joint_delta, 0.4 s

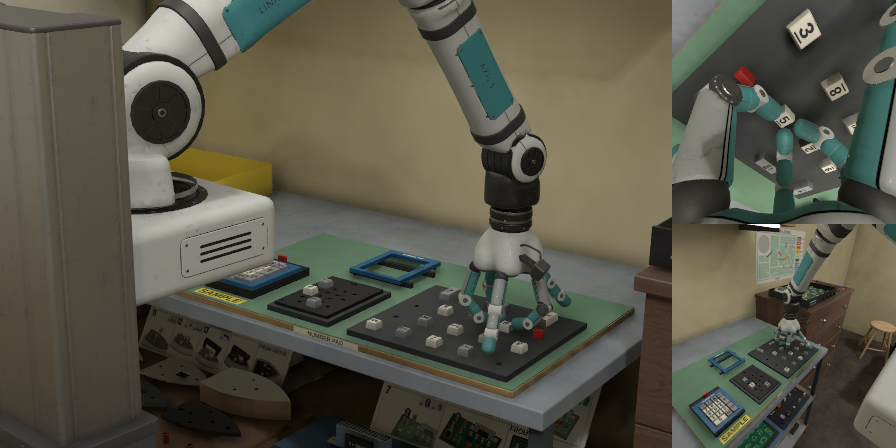R joints 13 51 96 0 32 -109, 597 -126 28, 0 0 -100, -10 99 0, 20, tips 0 -18 133, 111 -36 130, 11 15 133, -10 15 133, -112 -36 130. Torso joints 743. Base. Camera -658 -990 640, 69 66 -29, 69 -72 0

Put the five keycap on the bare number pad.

R500500500500500500480t500506499i501500499m497495499r503495499l499500499 B500500500
